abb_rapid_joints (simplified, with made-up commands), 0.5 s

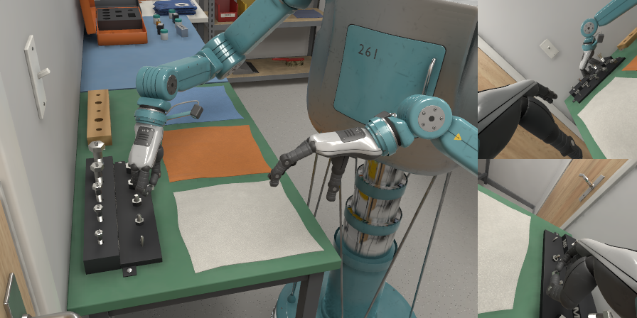R joints 21 38 -17 97 47 -63 -9, 499 -297 868, -1 0 -100, 90 43 -1, 2, tips 18 34 106, 18 58 108, 6 44 64. L joints 23 27 -47 131 12 -61 24, 407 10 983, 32 -27 -91, -69 59 -42, 96, tips 15 12 123, 21 -106 124, 4 -106 125. Torso joints 364. Base. Camera 971 323 1430, -66 -54 -53, -65 76 4
T_ROB_R: MoveAbsJ [20.5,38.5,-17.0,96.6,46.6,-63.5,-8.7], v10, fine, tool0;
T_ROB_R: g_MoveTo 2.1;
T_ROB_R: Set_thumb [17.7,34.0,105.9];
T_ROB_R: Set_index [18.3,58.1,108.0];
T_ROB_R: Set_middle [6.4,44.2,64.4];
T_ROB_L: MoveAbsJ [22.6,26.6,-46.9,130.8,12.3,-61.1,23.6], v10, fine, tool0;
T_ROB_L: g_MoveTo 96.0;
T_ROB_L: Set_thumb [15.1,11.9,123.1];
T_ROB_L: Set_index [21.2,-105.6,124.3];
T_ROB_L: Set_middle [4.1,-106.2,125.3];
Set_torso [363.7];
Set_base [0.0,0.0,0.0];

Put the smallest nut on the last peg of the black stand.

T_ROB_R: MoveAbsJ [32.8,28.5,-23.6,84.4,40.6,-64.0,-8.3], v200, fine, tool0;
T_ROB_R: g_MoveTo 0.1;
T_ROB_R: Set_thumb [18.0,36.4,104.6];
T_ROB_R: Set_index [19.0,55.3,106.2];
T_ROB_R: Set_middle [6.4,44.2,64.3];
T_ROB_L: MoveAbsJ [22.6,26.6,-46.9,130.8,12.4,-61.0,23.6], v10, fine, tool0;
